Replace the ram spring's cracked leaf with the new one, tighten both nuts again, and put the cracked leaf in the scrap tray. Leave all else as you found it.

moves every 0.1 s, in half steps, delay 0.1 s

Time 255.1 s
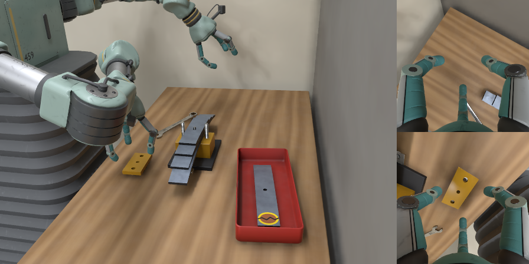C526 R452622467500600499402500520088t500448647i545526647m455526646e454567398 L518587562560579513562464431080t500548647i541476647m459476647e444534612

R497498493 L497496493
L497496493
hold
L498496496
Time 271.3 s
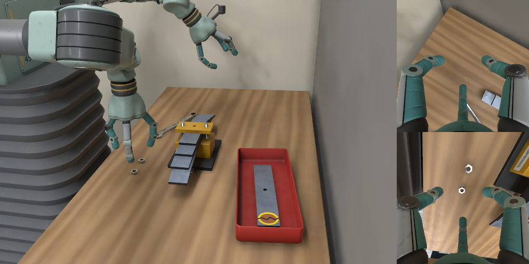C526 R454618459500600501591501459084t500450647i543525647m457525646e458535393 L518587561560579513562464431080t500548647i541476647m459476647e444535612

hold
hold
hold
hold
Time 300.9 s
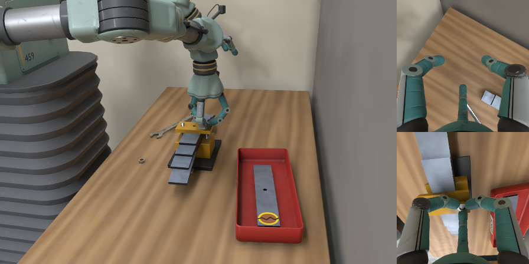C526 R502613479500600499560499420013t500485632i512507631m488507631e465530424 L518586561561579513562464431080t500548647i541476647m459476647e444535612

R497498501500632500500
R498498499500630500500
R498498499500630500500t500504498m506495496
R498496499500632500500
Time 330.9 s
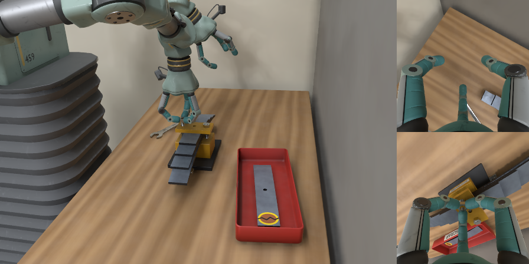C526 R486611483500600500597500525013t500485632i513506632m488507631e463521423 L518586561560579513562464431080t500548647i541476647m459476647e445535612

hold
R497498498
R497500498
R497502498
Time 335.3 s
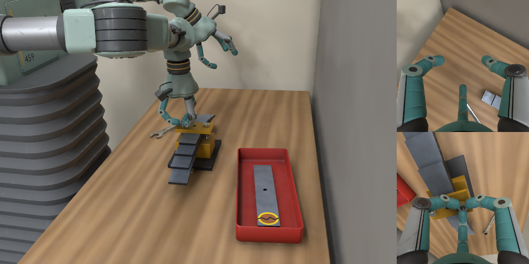C526 R485613483500600500457500590012t500485632i513506632m488507632e464537418 L518586561561579513562464431080t500548647i541476647m459476647e445535612

R498498499500584500500
R498498499500542500500
hold
hold
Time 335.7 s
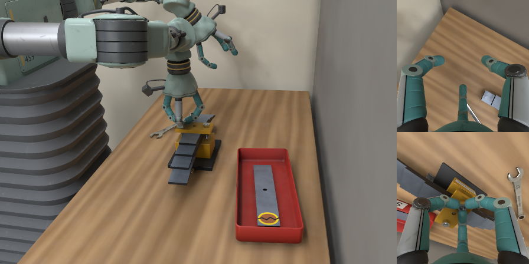C526 R485613483500600500512500599012t500485632i513506632m488506631e464541417 L518586561561579513562464431080t500548647i541476647m459476647e445535612

hold
Rt500502499i497499498m502498498
Rt500501500i499500500m501500500
Rt500498500i501501500m499501500
Rt500497500i502501500m498501500
Rt500496500i503502500m497501500
Rm497501500
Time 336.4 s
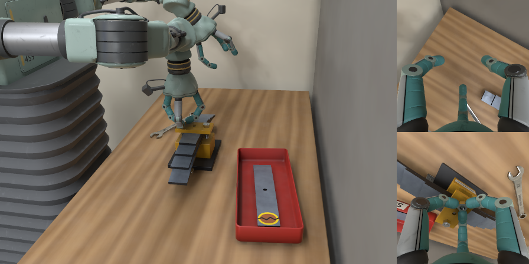C526 R486613483500600500512500599017t500482632i515507632m486507632e464540417 L518586561561579513562464431080t500548647i541476647m459476647e445535612

R497498498t500499500
Ri501501500m498502500
R497498498500476500500i501502500
R497498498500434500500
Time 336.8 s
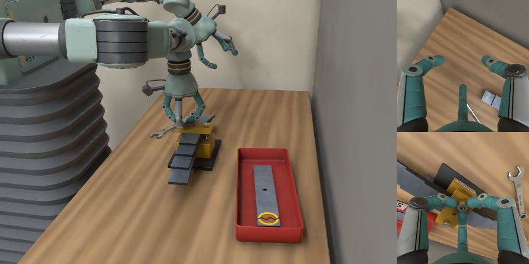C526 R486613483500600500512500599022t500480632i517508632m484509632e464541417 L518586561560579513562464431080t500548647i541476647m459476647e445535612

R498496499501396498500
R498496499501376498500m499501500
R498496499500370500500m500501500
R497498498500368500500m500500501
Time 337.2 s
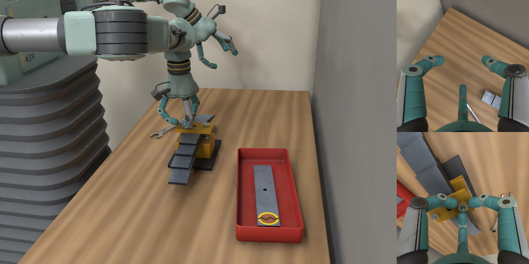C526 R486613483500600500453500588023t500480632i517510632m483510632e464537418 L518586561561579513562464431080t500548647i541476647m459476647e444535612

R497498498500368500500
R497496498500368500500
R497496498500370500500
R498496499500370500500
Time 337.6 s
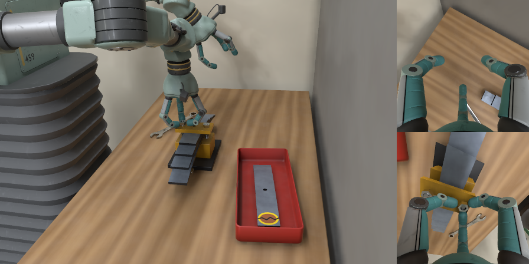C526 R486613483500600500404500526023t500480632i517510632m483510633e464533419 L518586561561579513562464431080t500548647i541476647m459476647e444535612

R498498499500370500500
R498498499500368500500
R497498498500368500500
R497496498500368500500
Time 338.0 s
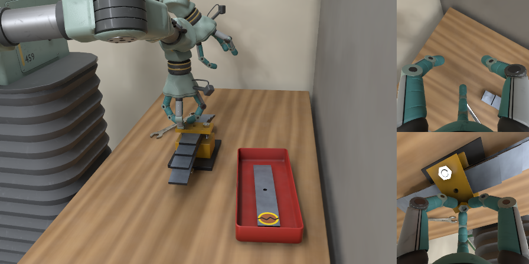C526 R486613483500600500414500449023t500480632i517510632m483510633e464529420 L518586561561579513562464431080t500548647i541476647m459476647e444535612

R497496498500368500500
R497496498500368500500
R497496498500370500500
R497498498502370501500
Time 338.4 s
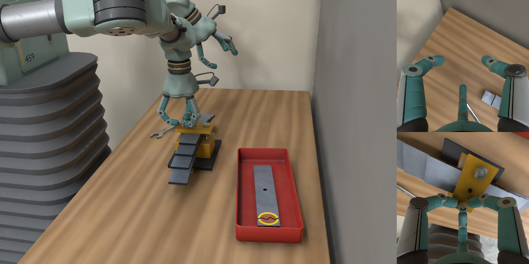C526 R486613483500600500477499403023t500480632i517510632m483510633e464526422 L518586561561579513562464431080t500548647i541476647m459476647e445535612

R498498499502368501500
R498498499500368500500
R498496499501368498500
R497496498500370500500
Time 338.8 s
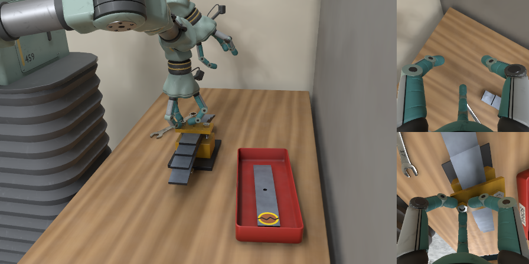C526 R486613483500600500554500416023t500480632i517510632m483510633e464524423 L518586561561579513562464431080t500548647i541476647m459476647e445535612

R497496498500370500500
R497498498500368500500
R497498498500368500500
R497498498500368500500
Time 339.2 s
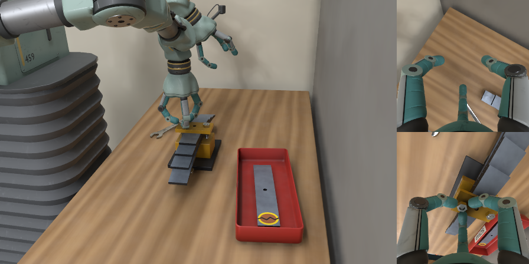C526 R486613483500600500598500481023t500480632i517510632m483510633e463522424 L518586561561579513562464431080t500548647i541476647m459476647e445535612

R498496499500392500500
R498496499500436500500
hold
hold
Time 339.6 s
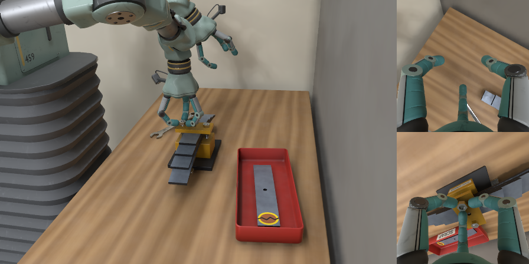C526 R486613483500600500593500538023t500480632i517510632m483510633e463521424 L518586561561579513562464431080t500548647i541476647m459476647e445535612

Rt500505501i496498501m505497500
R497498498500500500500
Ri496498500
Rt500500499i499499499m501500499
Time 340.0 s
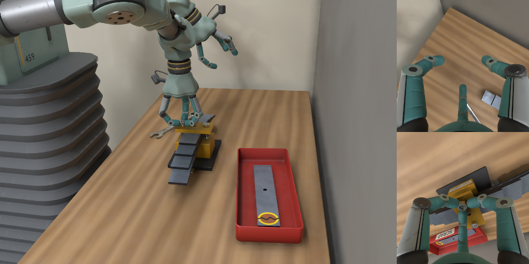C526 R486613483500600499592500538016t500484633i514508633m487508633e463521425 L518586561561579513562464431080t500548647i541476647m459476647e445535612

Rt500502498i497498497m503498497
Rt500504496i495497495m505497495
R497498501500524500500t500504497i495497496m505497496
R497496501500566500500t500504498i496498498m504498498
R497496501501606498500t500503499m503498499
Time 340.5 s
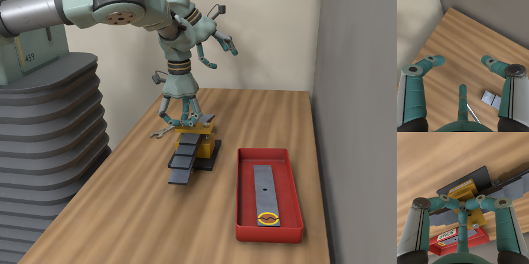C526 R486613483500600499595501531013t500484632i512507631m488507631e463521425 L518586561560579513562464431080t500548647i541476647m459476647e445535612

R498496499501626498500
R498496499501630498500t500504498i496498498m505497497
R498496499500632500500t500505497i495497497m506496496
R498498499500632500500
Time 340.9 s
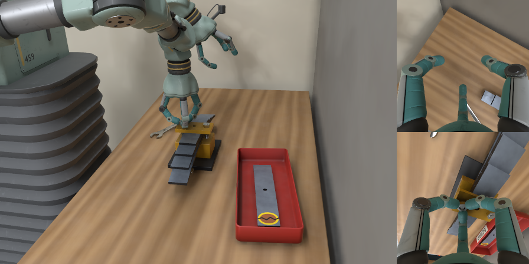C526 R486613483500600500591500459013t500485632i512507632m488507632e463522424 L518586561561578513562464431080t500548647i541476647m459476647e444535612

R497498501500632500500
R497496501500630500500
R497496501500630500500
R498496499500632500500
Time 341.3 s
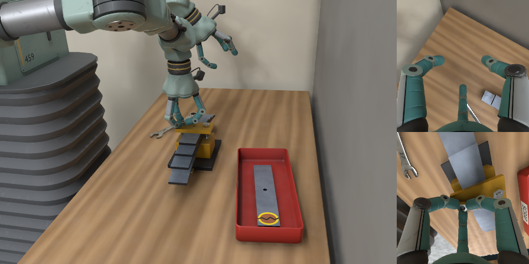C526 R485613483499600500533500406013t500485632i512507632m488507632e464524423 L518586561561578513562464431080t500548647i541476647m459476647e444535612

R498498499500632500500
R499496502501632498500
R499496502500632500500e502520494
R500496500498632499500
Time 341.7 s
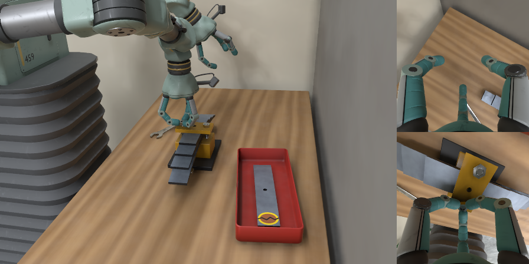C526 R485613483500600500455500411013t500486632i512508632m488508632e464526421 L518586561561578513562464431080t500548647i541476647m459476647e444535612

R500498500500632500500
R500496500498630499500
R498498499500630500500t500503499m506494496
R498496499500632500500i494496496
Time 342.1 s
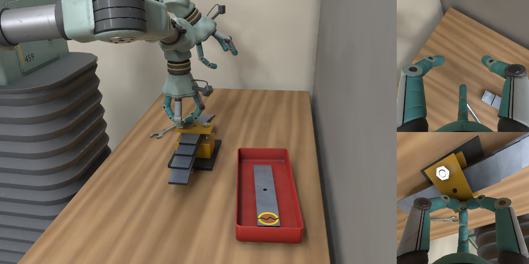C526 R485613483500600500404500471013t500486632i512508632m488508632e464529420 L518586561561578513562464431080t500548647i541476647m459476647e444535612

R498498499501632498500t500503498
R500498500500632500500m505495496
R500498500500632500500
R499496497500632500500
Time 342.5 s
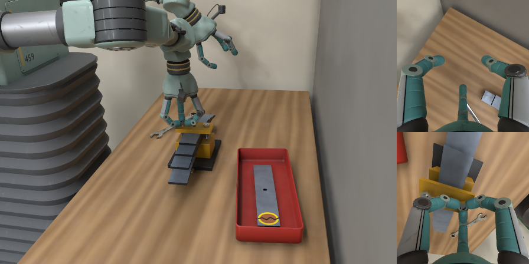C526 R485613483500600501413500549012t500485632i513507632m489507632e464533419 L518586561561579513562464431080t500548647i541476647m459476647e444535612

R499496497498632499500
R499498497500630500500e499534497 Le504502498
R498498499500632500500
R499498497500608500500
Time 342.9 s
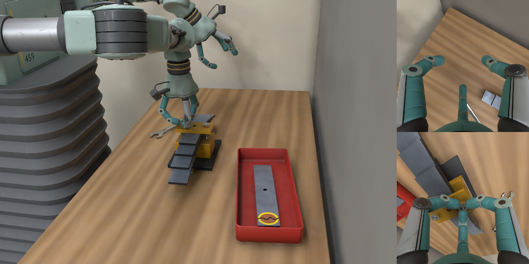C526 R485613483500600500474500597012t500485632i513507632m489507632e464537418 L518586561560579513562464431080t500548647i541476647m459476647e445535612

R498498499500564500500
R498496499500526500500
hold
hold
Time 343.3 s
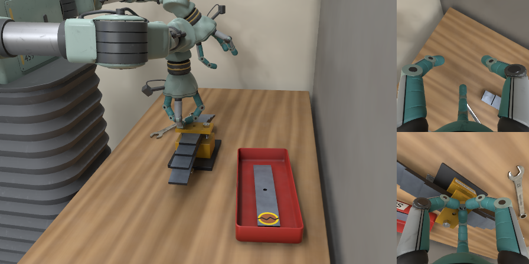C526 R486613483500600500513500599012t500485632i513507632m489507632e464541417 L518586561561578513562464431080t500548647i541476647m459476647e445535612

hold
Rt500502499i497498498m502498498
Rt500499500i499500500m501500500
Rt500498500i501501500m499501500
Rt500497500i502502500m497501500
Rt500497500i503502500m496502500
R497498498m497501500
Rm497502500
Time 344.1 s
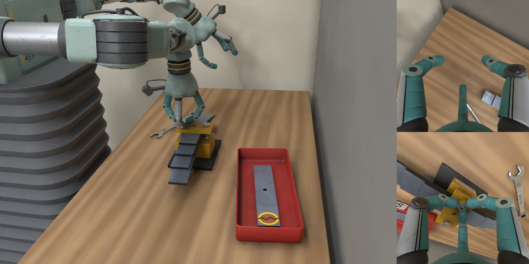C526 R486613483500600500513500599018t500481632i515508632m486508632e464541417 L518586561561579513562464431080t500548647i541476647m459476647e445535612

Ri501501500
R497498498500476500500
R497498498500432500500m499501501
R498498499500394500500
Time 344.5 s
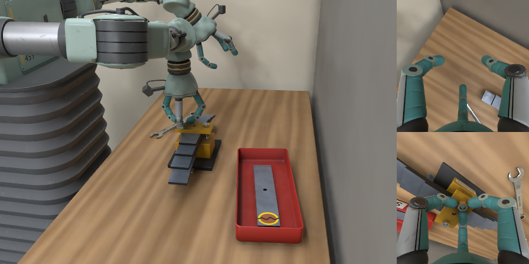C526 R486613483500600500505500600023t500480633i517510632m483510632e464541417 L518586561561579513562464431080t500548647i541476647m459476647e445535612

R498496499500374500500
R498496499500370500500
R497496498500370500500
R497498498500370500500
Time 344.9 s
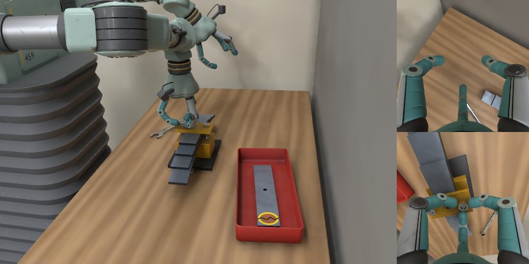C526 R486613483500600500436500577023t500480633i517510632m483510633e464536418 L518586561561579513562464431080t500548647i541476647m459476647e444535612

R497498498501368498500
R497498498501368498500
R497496498500368500500
R497496498500370500500
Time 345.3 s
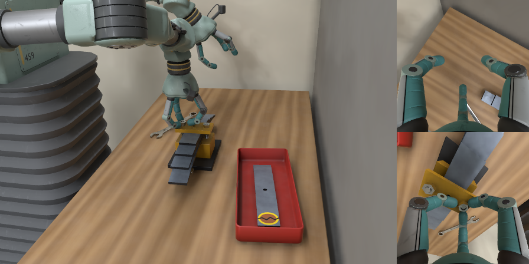C526 R486614483500600500400500507023t500480633i517510632m483510633e464532419 L518586561561579513562464431080t500548647i541476647m459476647e444535612

R498496499500368500500
R498498499500368500500
R498496499500368500500
R497498498500370500500
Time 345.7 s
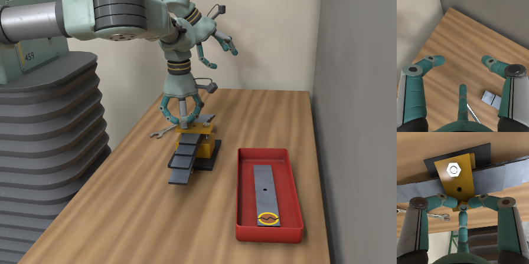C526 R486613483500600500426500433023t500480633i517510632m483510633e464528421 L518586561561579513562464431080t500548647i541476647m459476647e444535612

R497496498500370500500
R497496498500368500500
R497496498500368500500
R497498498500368500500
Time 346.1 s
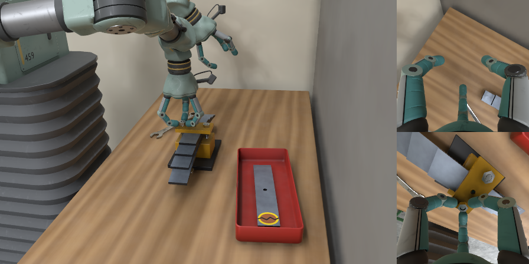C526 R486613483500600500497500400023t500480633i517510632m483510633e464525422 L518586561561579513562464431080t500548647i541476647m459476647e445535612

R498498499500370500500
R498498499500370500500
R498496499500368500500
R496496499500368500500
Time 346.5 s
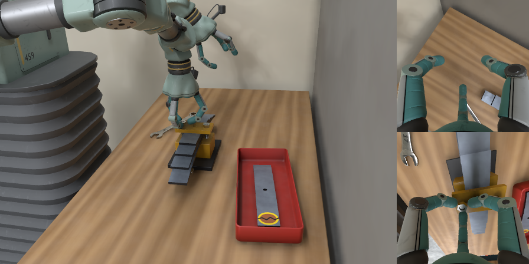C526 R486613483500600500570500428023t500480633i517510632m483510633e464523423 L518586561561579513562464431080t500548647i541476647m459476647e445535612

R497498498500368500500
R497498498500370500500
R497498498500368500500
R497496498500392500500
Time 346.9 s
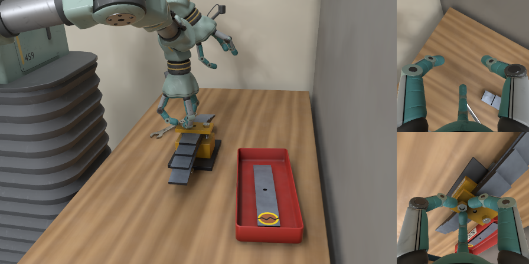C526 R486613483500600500600500501023t500480633i517510632m483510633e463522424 L518586561561579513562464431080t500548647i541476647m459476647e445535612

R497498498500436500500
hold
R498498499500494500500
Rt500505500i496498500m504497500
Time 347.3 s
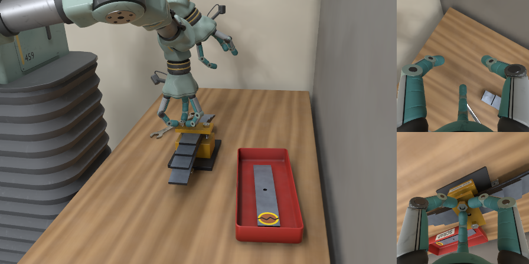C526 R486613483500600500592500538023t500480633i517510632m483510633e463521425 L518586561561579513562464431080t500548647i541476647m459476647e445535612

R497496498500500500500
Rt500505500i496498500m505497500
Rt500500499i500500499m501499499
R498498499t500501498i498499498m503499497
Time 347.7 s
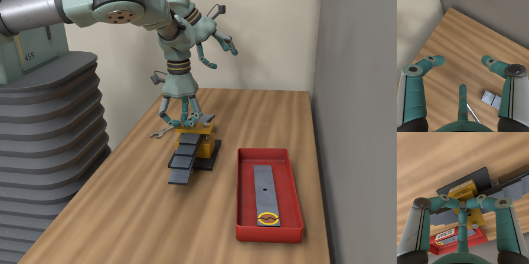C526 R485613483500600500592500539016t500484633i514508632m487508633e463521425 L518586561561578513562464431080t500548647i541476647m459476647e445535612

Rt500503497i495497496m505497495
R498498499500524500500t500504497i494496496m506497496
R498496499500566500500t500505498m505497497
R497496498500606500500
R496496499500626500500
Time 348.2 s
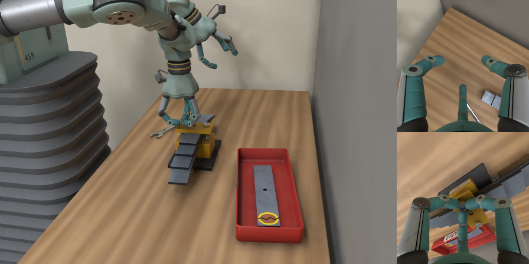C526 R486613483500600499599500517013t500485632i512507631m488507631e463521425 L518586561561579513562464431080t500548647i541476647m459476647e445535612

R497498501500630500500
R497498501501632498500i495497497
R498498499501632498500
R498498499500632500500
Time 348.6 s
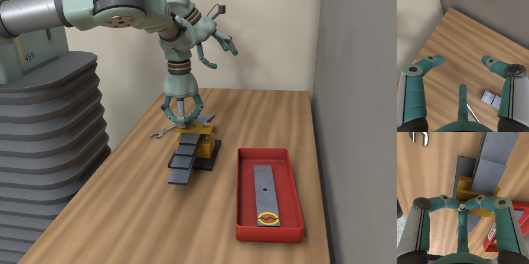C526 R486613483500600500581500441013t500485632i512507631m488507631e464523424 L518586561561578513562464431080t500548647i541476647m459476647e445535612

R498498499500632500500
R497498501500632500500
R497496501500630500500
R498498499500630500500
